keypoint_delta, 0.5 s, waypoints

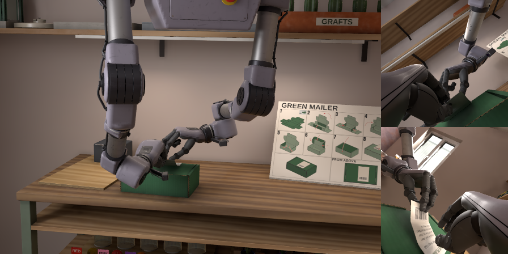R -65 389 1624, -63 76 -15, -72 -64 -27, 12, tips 15 33 124, 22 61 126, 5 61 125, -11 40 66, -27 37 59. L -82 387 1555, 22 53 82, -14 85 -51, 0, tips 15 -38 124, 21 -49 125, 5 -49 124, -12 -43 56, -28 -41 50. Base. Camera 495, 0 18 98, 100 -2 0

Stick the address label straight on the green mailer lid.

R500500500503504501496498499t500500500i500500500m500500500r500500500l500500500 L497507498503500499503500499t501490496i499506498m500504498r500500500l500500500 B500500500
